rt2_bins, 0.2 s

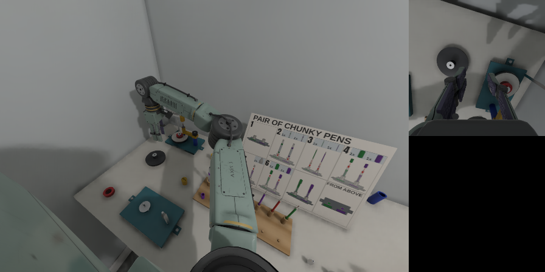R 596 498 904, 0 0 -100, 97 25 0, 45. Base. Camera 230 41 1345, 67 37 -64, 48 -88 0

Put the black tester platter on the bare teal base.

0 121 127 127 128 128 135 158 128 128 128
